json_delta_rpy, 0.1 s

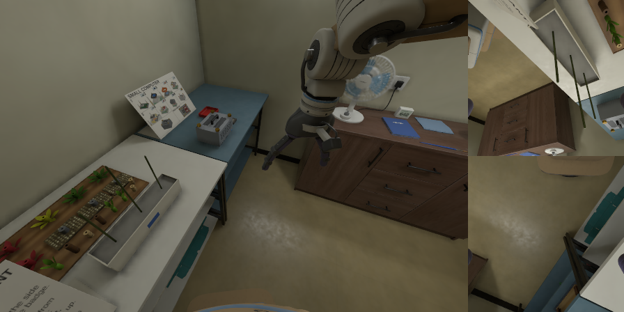R 367 -181 368, 0 0 -100, 0 100 0, 126, tips 0 -74 146, 0 74 147. L 245 478 398, 26 -43 -86, 87 50 1, 126, tips 0 75 146, 0 -74 147. Base. Head -5 44. Camera 97 -5 671, 71 -7 -70, -9 -100 0

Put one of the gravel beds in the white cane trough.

{"right": {"position": {"x": 0.8, "y": -0.6, "z": -0.3}}, "left": {"position": {"x": 0.8, "y": -0.6, "z": 0.1}}, "base": {"forward": -3.5, "left": 10.9, "turn_left": -3.2}}
